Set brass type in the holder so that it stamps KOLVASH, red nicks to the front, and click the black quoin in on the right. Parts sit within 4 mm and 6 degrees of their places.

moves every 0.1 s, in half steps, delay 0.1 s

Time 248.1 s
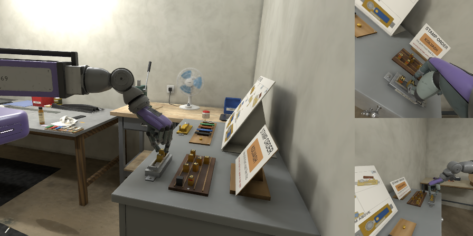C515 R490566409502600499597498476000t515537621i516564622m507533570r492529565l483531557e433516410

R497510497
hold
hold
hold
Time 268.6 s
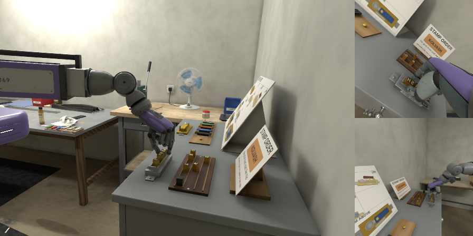C515 R491568413502600499597498478003t515532621i516569623m507532571r493529566l484531558e435517413

R504474501m500501505r499502506l499501506
R515482506t500503500m499503508r499503507l500502509
R536492513i500498500
R556498521501502502500l500501504
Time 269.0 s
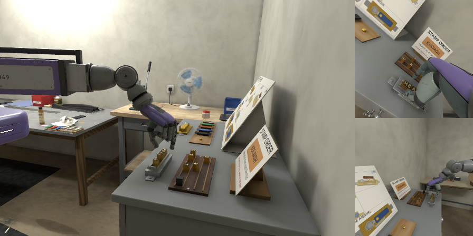C515 R492564413502600499597498478015t515524621i515574623m507534581r491530575l482531567e436514413

R573500528501504502500i500498500
R576500531i500498500
R566504526500502500500
R551510519500504500500
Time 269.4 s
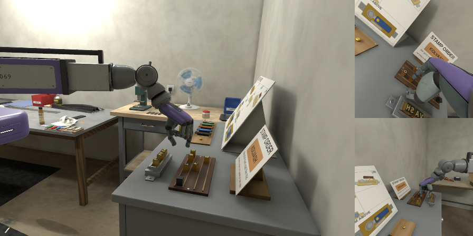C515 R507564419500600500597500476012t515527622i515572623m506536587r491532578l482532570e451513419

R529514511i500499500
R510514505i500499500
R500508500i500499500
Ri500498500
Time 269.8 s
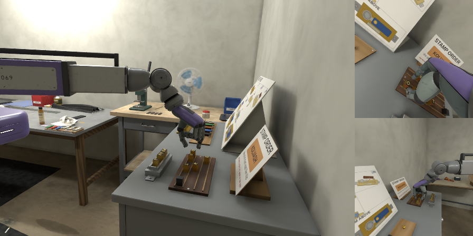C515 R514566422500600499597500474011t515527622i515570623m506536587r491532578l482532570e459515422

hold
hold
Rt500501500i500502500
Rt501505499i501497500m500499498r500499498l501500499
Rt500500501i500500501m500499500r500500499l500500501
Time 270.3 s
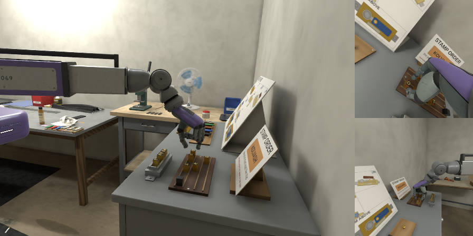C515 R514567422500600499597500474010t515528622i515569623m506537587r491532578l482532570e459515422

Rt500499500m500500501
Rt500503499i500498499m500501500r500500499l500500501
R500500500t500499500i500499500m500501500r500499500
R503504503502498499500
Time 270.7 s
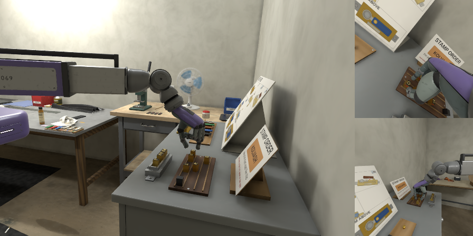C515 R514567422500600499597500474006t515530621i516567623m506536586r491532578l482532570e459515422

R505506502
R503508501r500500499
R498510501
R496510499
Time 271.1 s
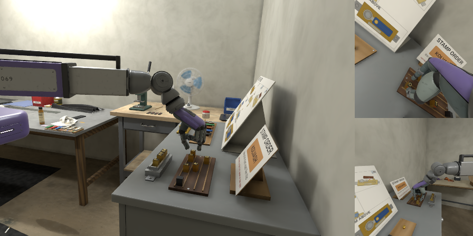C515 R515568422500600500597500475009t515528622i516567623m506537586r491531578l482532570e460516422

R497510499
R497508499
R497506499
Rt500503500i500496499
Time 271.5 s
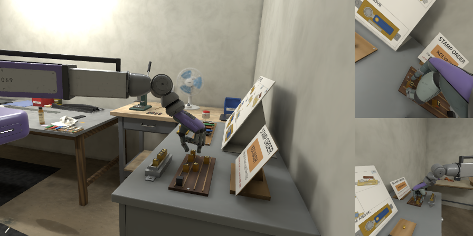C515 R515570422500600500597500475009t515528622i516567623m506537586r491531578l482532570e460518422

R497502499t500505500i500494499
Ri500497499
Rt500504500i500501500
R497500499t500503500
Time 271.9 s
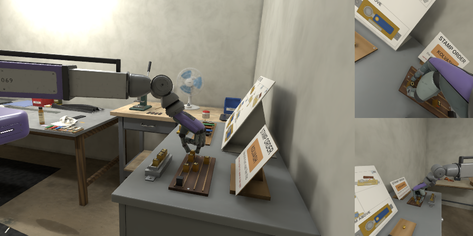C515 R515571422500600500597500475002t515532622i516563622m506537586r491531578l482532570e460519422

Ri500499500
Rt500500499i500502501
Rt500505498i500501500m500499499r500500498l501500500
Rt501510497i501495499m500498496r500499496l501500497
